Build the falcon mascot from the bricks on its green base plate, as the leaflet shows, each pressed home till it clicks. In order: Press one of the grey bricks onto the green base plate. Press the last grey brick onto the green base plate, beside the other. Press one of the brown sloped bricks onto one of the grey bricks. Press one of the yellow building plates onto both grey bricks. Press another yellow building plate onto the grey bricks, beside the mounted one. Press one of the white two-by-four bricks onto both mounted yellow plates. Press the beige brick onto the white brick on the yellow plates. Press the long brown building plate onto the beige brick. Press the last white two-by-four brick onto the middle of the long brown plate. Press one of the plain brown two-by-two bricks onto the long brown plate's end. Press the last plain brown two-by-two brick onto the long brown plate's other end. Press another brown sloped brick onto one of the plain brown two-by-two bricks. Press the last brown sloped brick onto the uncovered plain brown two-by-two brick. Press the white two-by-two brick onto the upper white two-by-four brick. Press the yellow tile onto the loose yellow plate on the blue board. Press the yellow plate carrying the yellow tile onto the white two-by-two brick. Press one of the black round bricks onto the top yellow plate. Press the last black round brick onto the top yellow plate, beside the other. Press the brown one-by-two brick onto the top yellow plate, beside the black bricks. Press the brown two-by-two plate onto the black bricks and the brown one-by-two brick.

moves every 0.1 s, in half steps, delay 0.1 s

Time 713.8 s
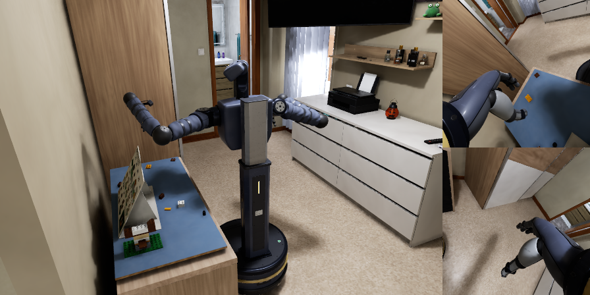C523 R575682786500600500424500565096t515488623i521606624m504606625r487607622l472604602e651659721 L384641672500600500483500402056t515489625i524418626m506418625r490460566l479461560e424626596

B568500504
B566500503
B563500504
B558500505
B552500504
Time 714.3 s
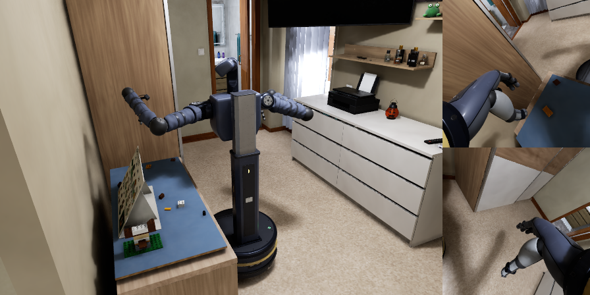C523 R561682821500600500423500564096t515488623i521606624m504606625r487607622l472604602e637659757 L372641704500600500485500401056t515489625i524418626m506418625r490460566l479461560e413626628

B545500504
B537500503
B527500502
L502498496 B518500502
B508500501
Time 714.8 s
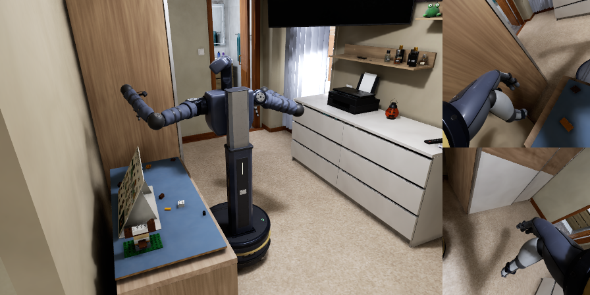C523 R551683843500600500422500563096t515488623i521606624m504606625r487607622l472604602e629659780 L364641724500600500486500401056t515489625i524418626m506418625r490460566l479461560e406626648

hold
hold
L472518494500486500500 B500500500
L439538494500470500500
L417556485500452500500
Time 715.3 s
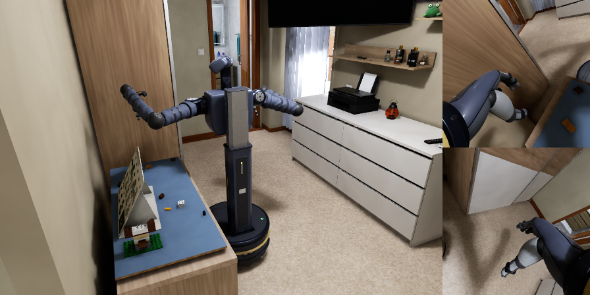C523 R550682845500600500422500562096t515488623i521606624m504606625r487607622l472604602e628659782 L361642724500600500490500401056t515489625i524418626m506418625r490460566l479461560e406626650

L408564472500438500500
L411566460500428502500
L417566455500424502500
L425566451500422502500
L432564446498418502500
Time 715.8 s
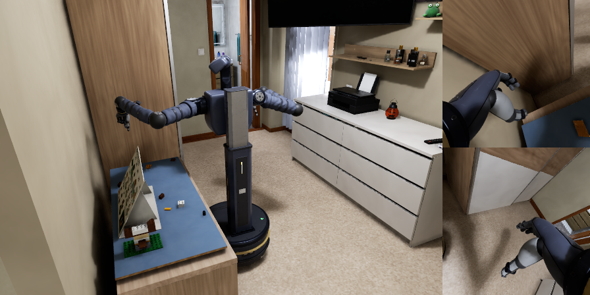C523 R550682845500600500422500562096t515488623i521606624m504606625r487607622l472604602e628659782 L338659716501600500545500411056t515489625i524418626m506418625r490460566l479461560e409624648

L440562442498416502500e514474495
L448560437500416502500e506476500
L455558433500416502500e502476502
L463558430498416502500e492482507
L471558428498416502500
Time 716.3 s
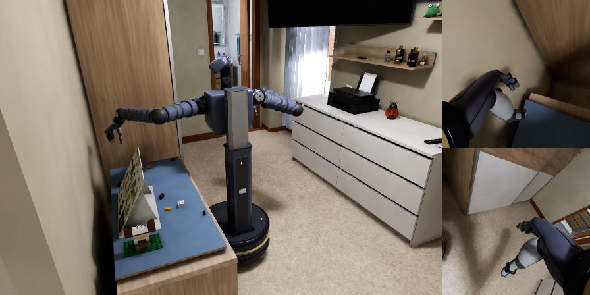C523 R550682845500600500422500562096t515488623i521606624m504606625r487607622l472604602e628659782 L323675700501600500594499467056t515489625i524418626m506418625r490460566l479461560e411618647

L477556423498416502500
L486554417498416502500
L496552414498416502500e484516507
L508550411498416502500e486524505
L520548408498416500500
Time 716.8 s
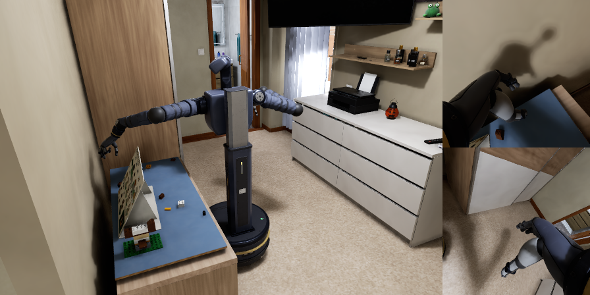C523 R550682845500600500422500562096t515488623i521606624m504606625r487607622l472604602e628659782 L318690679501600500591499542056t515489625i524418626m506418625r490460566l479461560e407618649

L532544408500418500500
L544540407498422500500
L556534408498428500500
L564530414498434500500
L567524429500446500500
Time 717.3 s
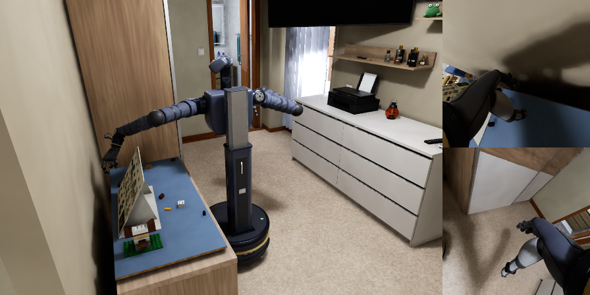C523 R550682845500600500422500562096t515488623i521606624m504606625r487607622l472604602e628659782 L328702655500600500539500592056t515489625i524418626m506418625r490460566l479461560e407622649

L562520444500460500500e533512482
L544524465500476498500
L523526484500488498500
L510518495
hold
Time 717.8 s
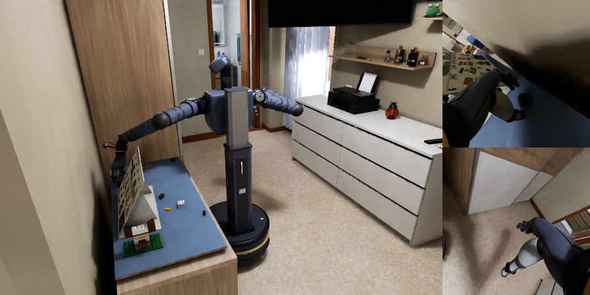C523 R550682845500600500422500562096t515488623i521606624m504606625r487607622l472604602e628659782 L341709642500600500507500600056t515489625i524418626m506418625r490460566l479461560e413625646

hold
hold
hold
L504504496
L507508491
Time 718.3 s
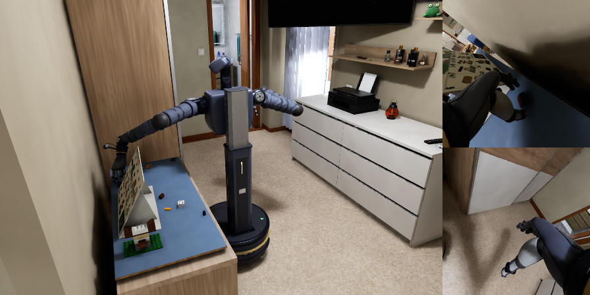C523 R550682845500600500422500562096t515488623i521606624m504606625r487607622l472604602e628659782 L342709642500600500507500600056t515489625i524418626m506418625r490460566l479461560e413626646

L506514494
L502520498
L500526500
L500524500
L500518500
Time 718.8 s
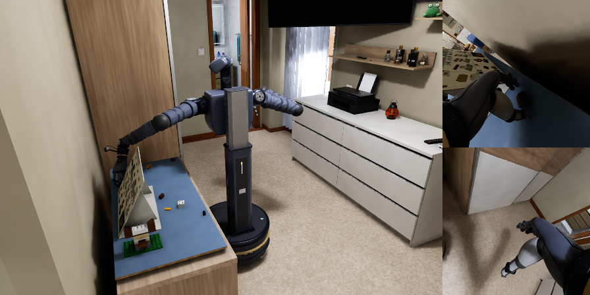C523 R550682845500600500422500562096t515488623i521606624m504606625r487607622l472604602e628659782 L343714641500600500507500600056t515489625i524418626m506418625r490460566l479461560e413627646

L500510500
hold
hold
hold
Lt500495500i500504500m500505500
hold
